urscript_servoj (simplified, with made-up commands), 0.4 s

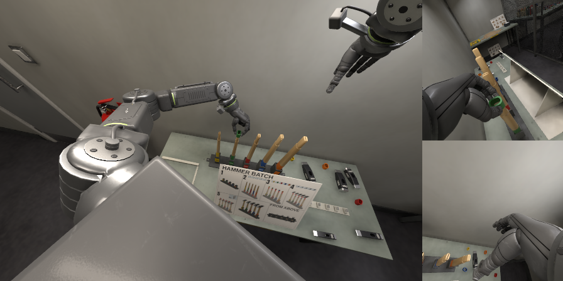R joints 117 16 -96 86 81 -81 71, 569 7 627, 0 0 -100, 100 0 0, 81, tips 13 -10 103, 18 89 104, 3 90 105, -11 90 102, -24 88 86. L joints 53 53 -62 90 104 -63 -34, 495 192 330, -26 -15 -95, -46 89 -1, 14, tips 13 -25 104, 20 -51 105, 5 -52 105, -9 -35 47, -18 -35 43. Torso joints 897. Base. Head 39 55. Camera 111 46 835, 44 36 -82, 63 -78 0
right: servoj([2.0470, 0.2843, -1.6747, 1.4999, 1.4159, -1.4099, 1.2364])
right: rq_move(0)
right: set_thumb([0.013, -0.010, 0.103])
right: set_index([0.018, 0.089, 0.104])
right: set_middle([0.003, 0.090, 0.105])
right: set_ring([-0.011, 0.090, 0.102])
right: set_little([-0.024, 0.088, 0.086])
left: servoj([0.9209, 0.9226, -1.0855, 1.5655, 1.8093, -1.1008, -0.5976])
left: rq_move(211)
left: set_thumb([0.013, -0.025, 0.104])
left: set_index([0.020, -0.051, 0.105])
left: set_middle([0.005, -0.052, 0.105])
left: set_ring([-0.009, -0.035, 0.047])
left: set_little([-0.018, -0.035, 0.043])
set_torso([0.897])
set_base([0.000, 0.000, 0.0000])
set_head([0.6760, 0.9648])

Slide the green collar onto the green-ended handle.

right: servoj([2.0491, 0.2835, -1.6730, 1.4971, 1.4182, -1.4119, 1.2337])
left: servoj([0.9249, 0.9218, -1.1203, 1.5519, 1.8205, -1.0717, -0.6186])
left: rq_move(255)
left: set_thumb([0.014, -0.038, 0.101])
left: set_index([0.019, -0.044, 0.103])
left: set_middle([0.005, -0.046, 0.103])
left: set_ring([-0.009, -0.036, 0.047])
set_torso([0.895])
set_base([0.000, 0.000, -0.0001])
